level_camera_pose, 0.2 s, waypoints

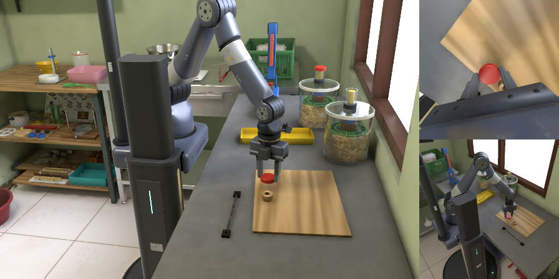R 159 628 1086, 0 100 0, 84 0 -54, 46. Base. Camera 681, -2 41 91, 100 5 0
R540657522500600500584500446046 B500500500

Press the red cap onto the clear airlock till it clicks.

R547646526500600500584500446035
